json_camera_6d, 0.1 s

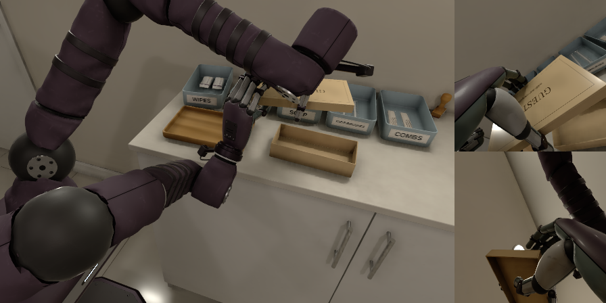R 84 -138 687, 69 -62 39, -25 -70 -67, 59, tips 15 5 139, 21 79 140, 4 80 140, -12 80 135, -28 83 121. L 168 -130 704, -6 56 82, -17 81 -57, 114, tips 15 22 138, 21 -109 140, 4 -108 140, -13 -109 136, -27 -100 123. Camera 516, 2 -78 -63
{"right": {"position": [0.084, -0.138, 0.687], "rotation": [-0.682, -0.366, 0.633, -0.249, -0.698, -0.672], "gripper": 0.059, "thumb": [0.015, 0.005, 0.139], "index": [0.021, 0.079, 0.140], "middle": [0.004, 0.080, 0.140], "ring": [-0.012, 0.080, 0.135], "little": [-0.028, 0.083, 0.121]}, "left": {"position": [0.168, -0.130, 0.704], "rotation": [0.984, 0.172, -0.043, -0.166, 0.808, -0.566], "gripper": 0.114, "thumb": [0.015, 0.022, 0.138], "index": [0.021, -0.109, 0.140], "middle": [0.004, -0.108, 0.140], "ring": [-0.013, -0.109, 0.136], "little": [-0.027, -0.100, 0.123]}}

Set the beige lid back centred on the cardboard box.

{"right": {"position": [0.076, -0.128, 0.683], "rotation": [-0.682, -0.366, 0.633, -0.249, -0.698, -0.672], "gripper": 0.059, "thumb": [0.015, 0.005, 0.139], "index": [0.021, 0.079, 0.140], "middle": [0.004, 0.080, 0.140], "ring": [-0.012, 0.080, 0.135], "little": [-0.027, 0.082, 0.120]}, "left": {"position": [0.168, -0.130, 0.704], "rotation": [0.984, 0.171, -0.043, -0.166, 0.808, -0.566], "gripper": 0.100, "thumb": [0.014, 0.014, 0.140], "index": [0.021, -0.102, 0.141], "middle": [0.004, -0.105, 0.141], "ring": [-0.013, -0.107, 0.136], "little": [-0.027, -0.105, 0.120]}}
